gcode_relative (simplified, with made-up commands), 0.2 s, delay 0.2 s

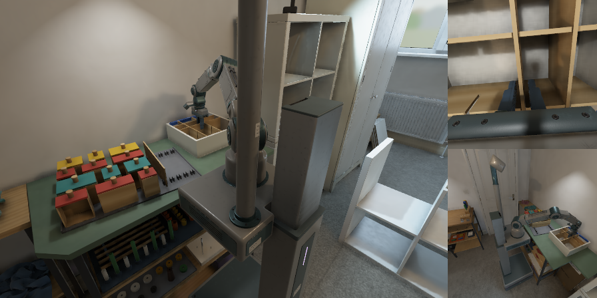R 668 -256 84, 1 1 -100, 100 -4 1, 20. Base. Camera -382 501 617, 65 -59 -48, -68 -74 -2

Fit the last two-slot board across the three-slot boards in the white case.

G91 G1 X-10.0 Y27.5 Z22.4 A0.0 B-0.1 C-2.3 S19.6
